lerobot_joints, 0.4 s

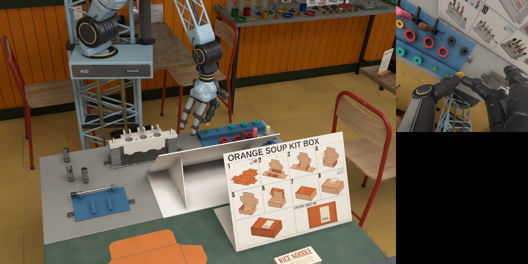R joints -57 31 -11 117 12 33 87, 439 437 934, -1 2 -100, 66 -75 -2, 1, tips 0 -16 174, 30 100 174, 0 8 174, -30 100 174. Torso joints 526. Base. Camera 1815 248 1786, -83 10 -55, 9 100 3
{"j1.pos": -57.3, "j2.pos": 30.8, "j3.pos": -10.7, "j4.pos": 116.8, "j5.pos": 12.0, "j6.pos": 32.9, "j7.pos": 86.6, "grip.pos": 1, "thumb_x.pos": 0.0, "thumb_y.pos": -15.8, "thumb_z.pos": 173.6, "index_x.pos": 30.3, "index_y.pos": 99.7, "index_z.pos": 174.1, "middle_x.pos": 0.0, "middle_y.pos": 8.4, "middle_z.pos": 173.9, "ring_x.pos": -30.3, "ring_y.pos": 99.7, "ring_z.pos": 174.1, "t1.pos": 526.1, "forward.pos": 0.0, "left.pos": 0.0, "turn_left.pos": 0.0}

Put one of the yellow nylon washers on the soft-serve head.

{"j1.pos": -48.4, "j2.pos": 24.9, "j3.pos": -9.9, "j4.pos": 123.1, "j5.pos": 13.2, "j6.pos": 33.0, "j7.pos": 76.8, "grip.pos": 0, "thumb_x.pos": 0.0, "thumb_y.pos": 2.2, "thumb_z.pos": 165.6, "index_x.pos": 30.3, "index_y.pos": 96.3, "index_z.pos": 175.2, "middle_x.pos": 0.0, "middle_y.pos": -14.6, "middle_z.pos": 160.9, "ring_x.pos": -30.3, "ring_y.pos": 96.3, "ring_z.pos": 175.2, "t1.pos": 526.1, "forward.pos": 0.0, "left.pos": 0.0, "turn_left.pos": 0.0}
